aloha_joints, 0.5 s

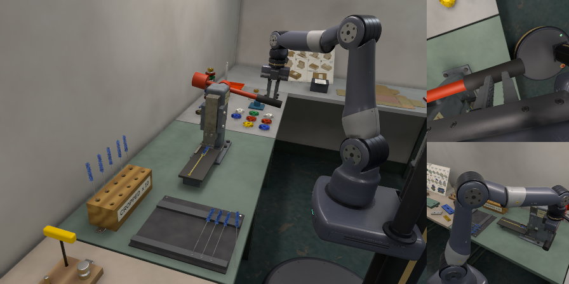R joints 44 25 73 1 81 47, 389 -319 251, 1 0 -100, -100 3 -1, 17. Torso joints 462. Base. Camera 330 963 660, 20 -87 -46, -96 -26 6
[0.776, 0.444, 1.274, 0.009, 1.419, 0.825, 0.15, 0.462, 0.000, 0.000, 0.000]

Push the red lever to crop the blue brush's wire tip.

[0.739, 0.473, 0.902, 0.001, 1.761, 0.868, 0.16, 0.462, 0.000, 0.000, 0.001]
